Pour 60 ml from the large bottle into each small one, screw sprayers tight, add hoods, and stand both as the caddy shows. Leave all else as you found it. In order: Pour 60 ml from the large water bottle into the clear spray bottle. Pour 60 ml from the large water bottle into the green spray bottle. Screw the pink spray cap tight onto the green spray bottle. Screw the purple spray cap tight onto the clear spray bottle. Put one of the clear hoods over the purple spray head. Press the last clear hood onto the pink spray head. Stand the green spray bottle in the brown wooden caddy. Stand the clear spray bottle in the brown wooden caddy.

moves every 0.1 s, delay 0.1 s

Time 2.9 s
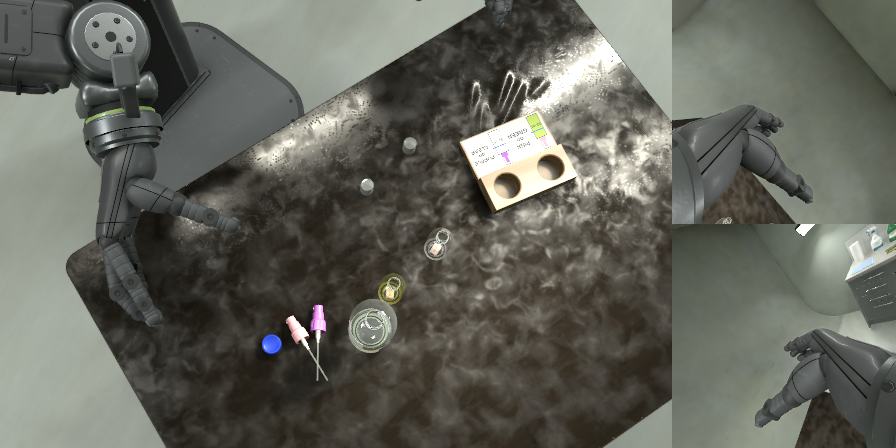C576 R470664283576518438436509424081t513490603i518589604m503590605r489590602l476588586e382633330 L539716374470488405405510529081t513510603i518411604m503411605r489410602l476412586e493762475

hold
R499498501 B504503495
B513511482
B524521466
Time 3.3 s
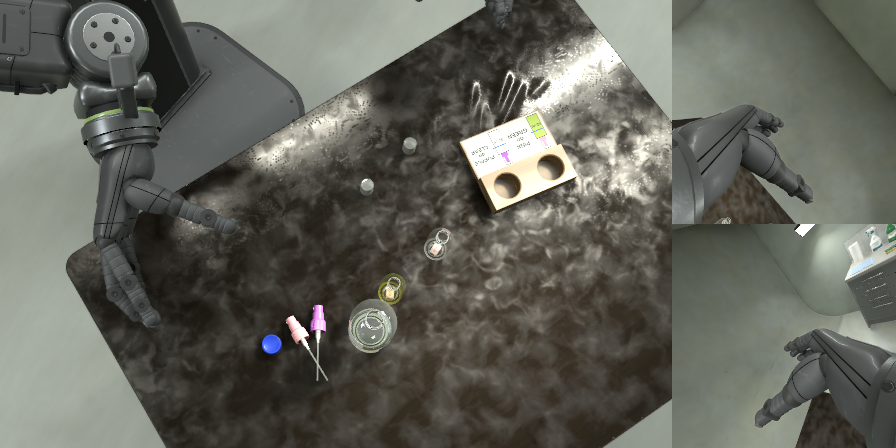C576 R468663282575518436434510425081t513490603i518589604m503590605r489590602l476588586e383633330 L539715371468488406405511531081t513510603i518411604m503411605r489410602l476412586e497762474

B534530452
B542536443
B547539437
B547538437
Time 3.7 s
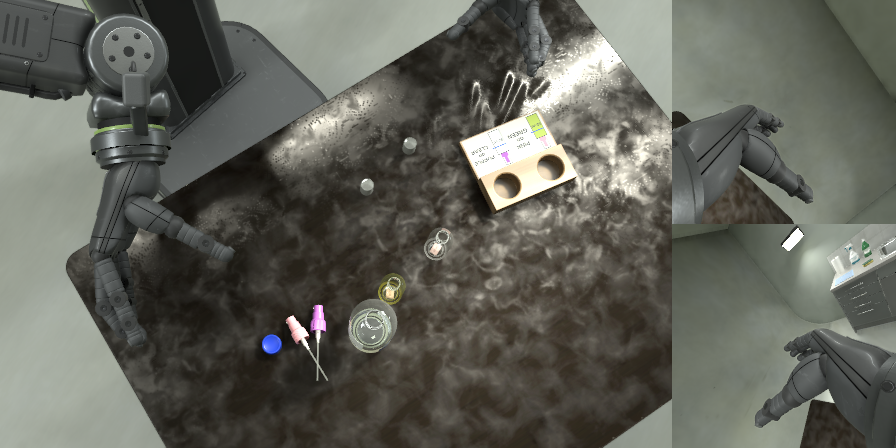C576 R469663276564518425423509436081t513490603i518589604m503590605r489590602l476588586e390633337 L552716353454488412411510545081t513510603i518411604m503411605r489410602l476412586e525762461

L498499499 B543535441
B535529451
B525522464
B514512480
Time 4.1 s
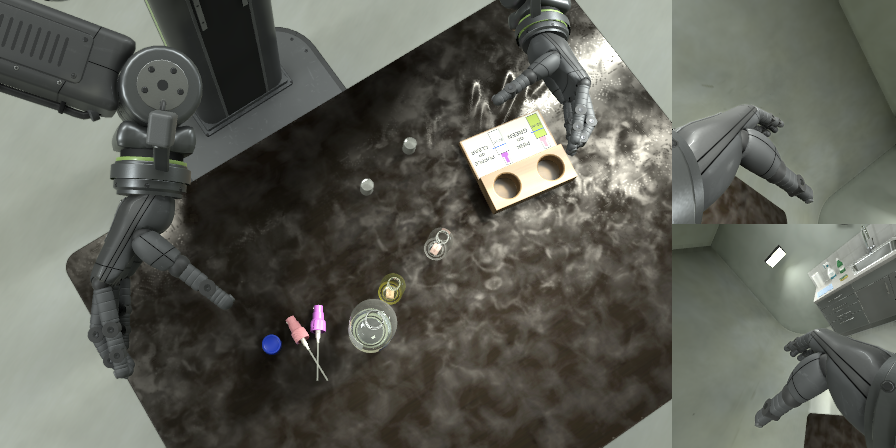C576 R467664269552519417415509448081t513490603i518589604m503590605r489590602l476588586e396633342 L561716333441488420419510558081t513510603i518411604m503411605r489410602l476412586e548762445

hold
hold
hold
hold
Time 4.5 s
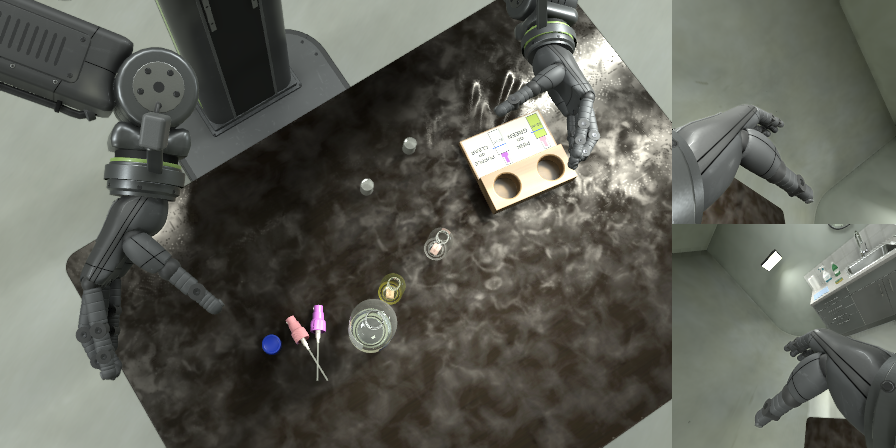C576 R464663269552518416414510449081t513490603i518589604m503590605r489590602l476588586e397633342 L559715333440488421420511559081t513510603i518411604m503411605r489410602l476412586e550762443

hold
hold
hold
hold
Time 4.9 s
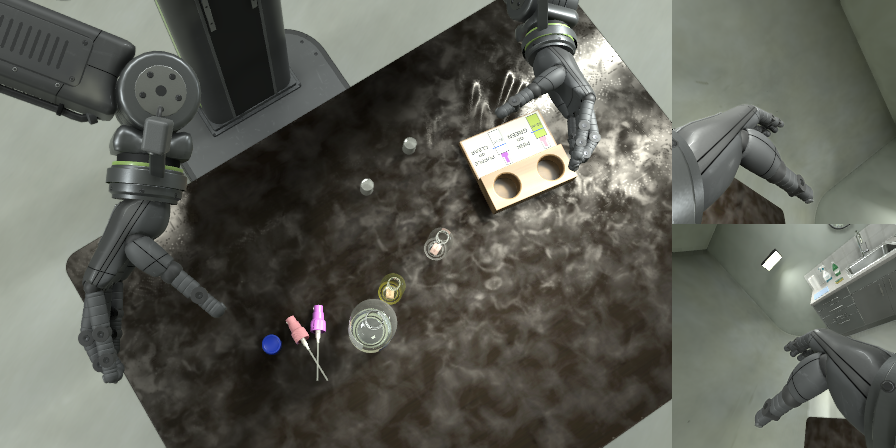C576 R465663269552518416414509449081t513490603i518589604m503590605r489590602l476588586e397633342 L560716332440488421420510559081t513510603i518411604m503411605r489410602l476412586e550762443

hold
hold
hold
hold
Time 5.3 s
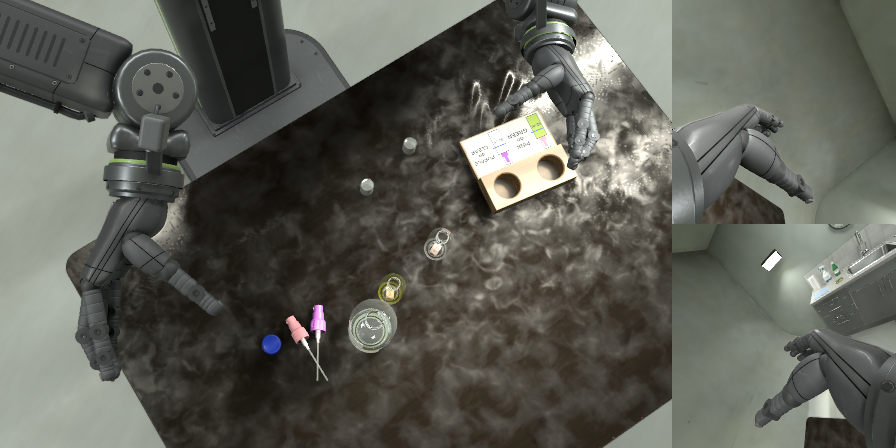C576 R465663269552518416414509449081t513490603i518589604m503590605r489590602l476588586e397633342 L560716332440488421420510559081t513510603i518411604m503411605r489410602l476412586e550762443

hold
Li501500500r500507501l500501501
Lm501500500r500532497l501517506
Li502500500m502500500r501553476l505544499
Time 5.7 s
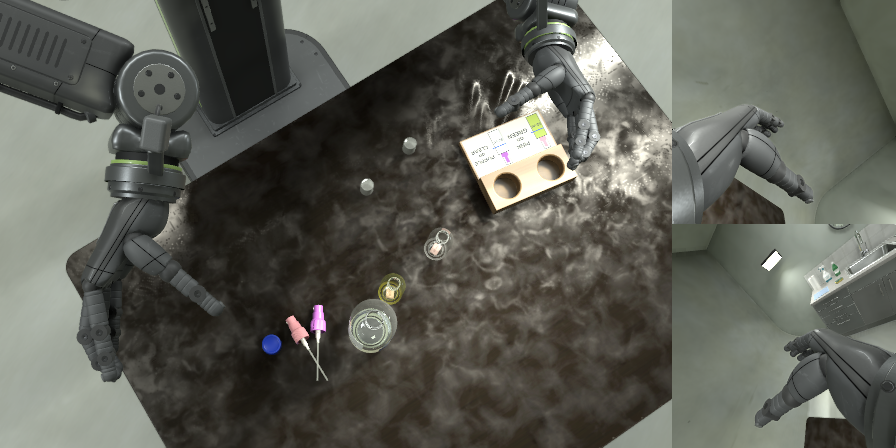C576 R465663269552518416414509449081t513490603i518589604m503590605r489590602l476588586e397633342 L560716332440488421420510559081t513510603i518411604m503411605r489420603l477416588e550762443

Lr502548460l506553476
Lr502525458l504537460
Lr501505474
Lr500500492l500499485
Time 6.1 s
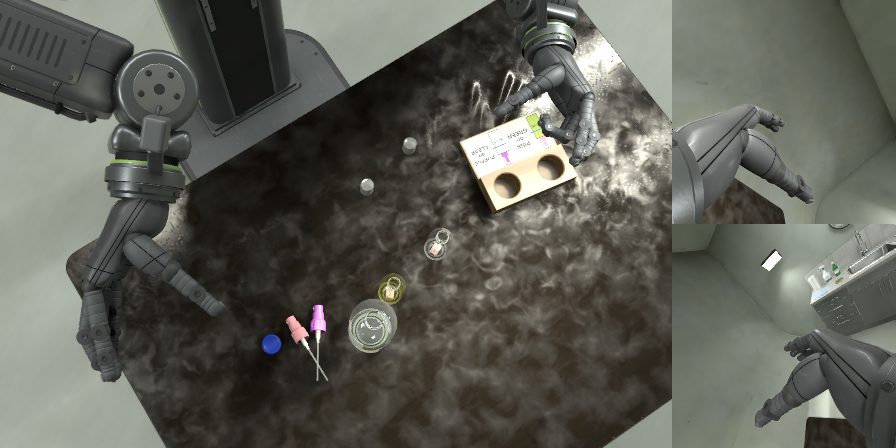C576 R465663269552518416414509449081t513490603i518589604m503590605r489590602l476588586e397633342 L560716332440488421420510559081t513511603i520411604m505411605r492467559l482468555e550762443

Lr500500498l500499495
R499500501 Lr500500498
R497504500503500498500 Lr500500498
R493512498508501495500
R488523497515502490500
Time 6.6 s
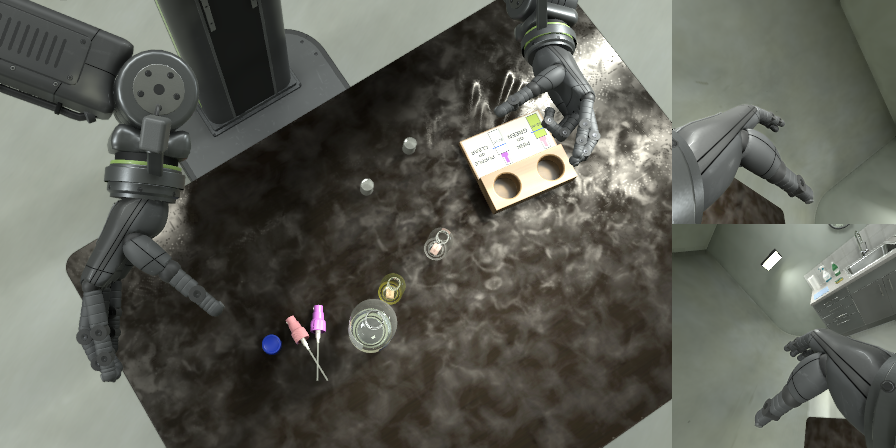C576 R465664269552519417414511449081t513490603i518589604m503590605r489590602l476588586e396634342 L560716332440488421420510559081t513511603i520411604m505411605r491467556l482467551e550762443

R483535496522503485500e481516492
R482546497529503480500e475522490
R483555501535503474500e470529489
R488562508540503467500e466538487
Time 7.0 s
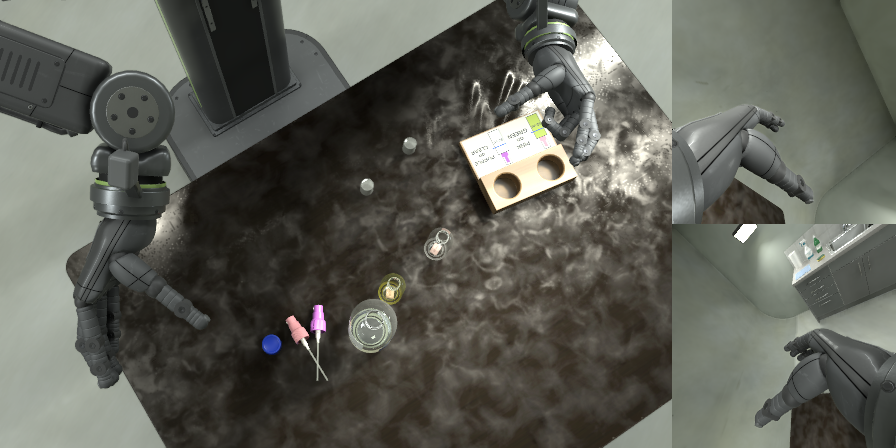C576 R460677267554530421417538459081t513490603i518589604m503590605r489590602l476588586e389640339 L560716332440488421420510559081t513511603i520411604m505411605r491467556l482467551e550762443

R496564515545503459500e463547487
R505561522549504452500e462555487
R515552528552505445500e462564488
R524539531555506438500e464574490
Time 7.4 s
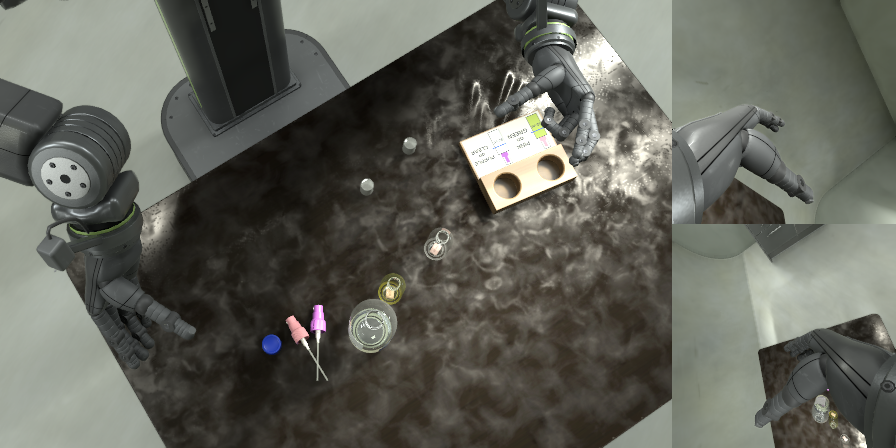C576 R459698273568538437448585494081t513490603i518589604m503590605r489590602l476588586e376658335 L560716332440488421420510559081t513511603i520411604m505411605r491467556l482467551e550762443

R530522529557509432500e468582493
R530505521558513428500e474588497
R525492508560517426500e482593502
R515485493563521425500e491598505 Le500500499
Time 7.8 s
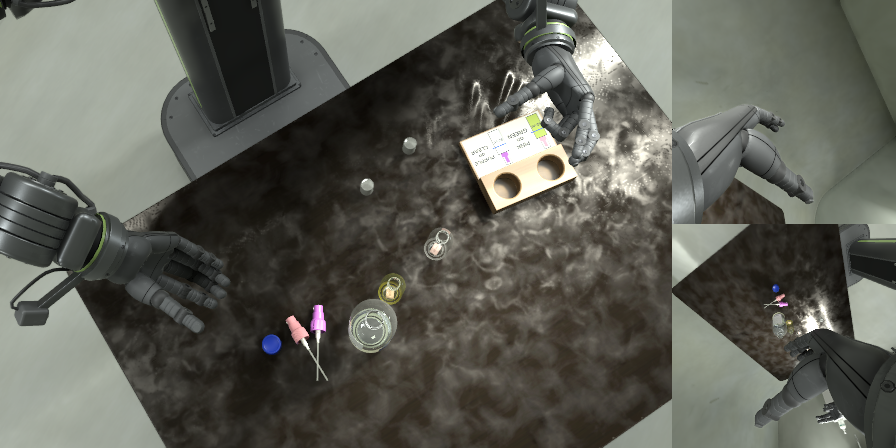C576 R469705281583514446522581554081t513490603i518589604m503590605r489590602l476588586e366685333 L560716332440488421420510559081t513511603i520411604m505411605r491467556l482467551e550762443

R503488477567525426500e500602510
R492500465571527430500e510603516
R486521458575526435500e521601520
R487544458578523441500e531597524
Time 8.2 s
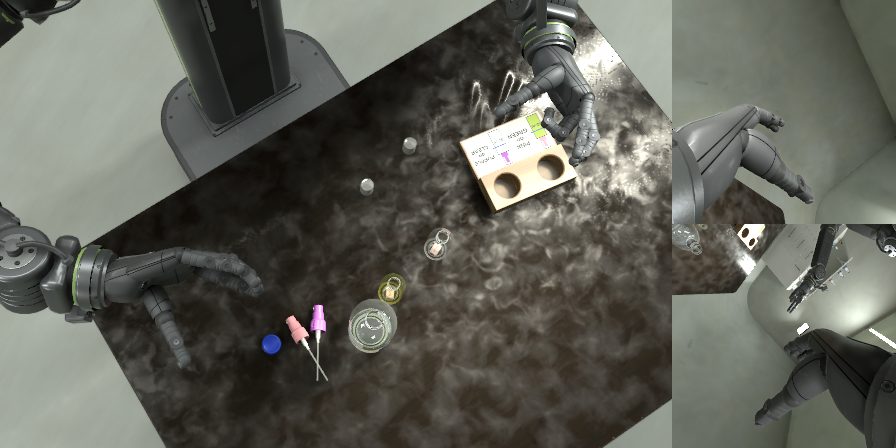C576 R470701273567498426573483566081t513490603i518589604m503590605r489590602l476588586e368718337 L560716332440488421420510559081t513511603i520411604m505411605r491467556l482467551e550762443

R495565463580518447500e540589527
R503584471581514453500e546580528
R509598478581512461500e548567528
R511608485580509470500e546554525
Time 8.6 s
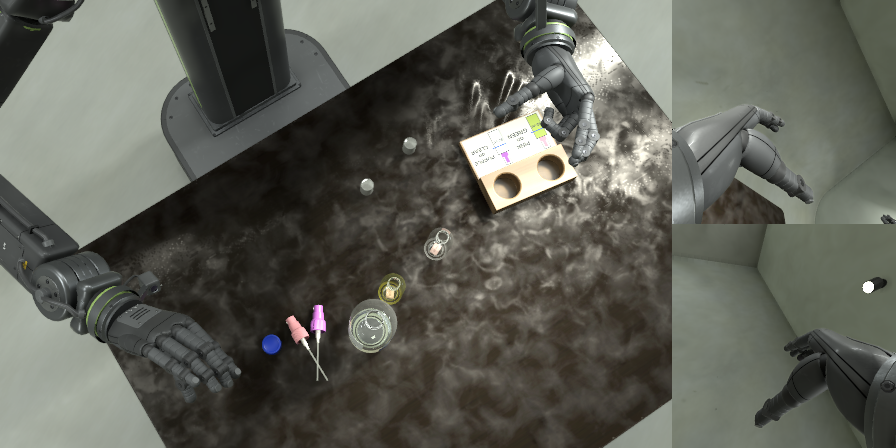C576 R467724260559532426545411497081t513490603i518589604m503590605r489590602l476588586e381745346 L560716332440488421420510559081t513511603i520411604m505411605r491467556l482467551e550762443

R513610496578505477500e543542521
R516605510573499481500e539533518
R521592523566495482500e536527515
R525574533558491483500e533522513
